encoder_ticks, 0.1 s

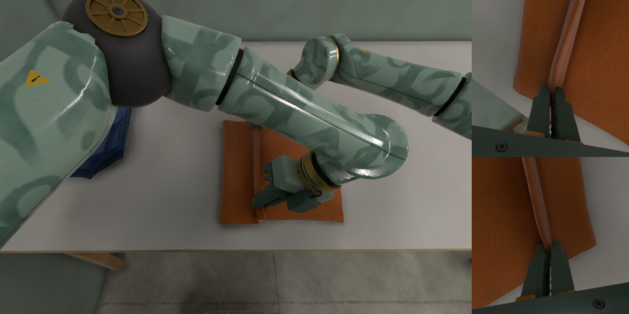R joints 92 31 -84 84 -97 74 25, 582 -53 834, -2 56 -83, 0 83 56, 4. L joints 116 -22 -113 83 152 -122 140, 372 -50 836, 0 56 -83, 0 -83 -56, 4. Torso joints 206. Base. Head 0 54. Camera 200 -1 1228, 58 0 -81, 0 -100 0
3094,2403,1087,3000,939,2885,2334,4,3366,1795,759,2988,3781,665,3646,4,206,0,0,2048,2047,2666

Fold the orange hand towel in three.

3091,2404,1089,2998,940,2881,2332,2,3364,1795,759,2990,3780,662,3650,4,205,0,0,2048,2047,2667
